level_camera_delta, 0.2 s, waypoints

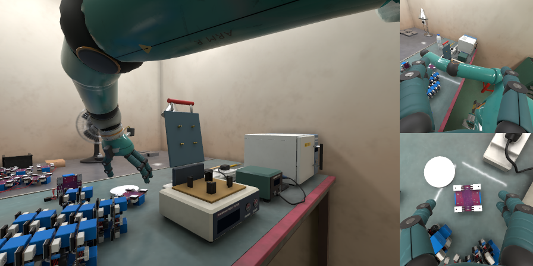R -224 149 582, 9 87 48, 98 2 -21, 117, tips 0 -68 145, 12 66 147, -12 66 147. L -159 -322 23, 47 29 83, 88 -15 -45, 126, tips 0 75 145, 12 -74 147, -12 -74 147. Camera 1024, 0 3 100, 100 0 0

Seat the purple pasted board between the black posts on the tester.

R500499500501500500501i500500499m500500499 L500500500
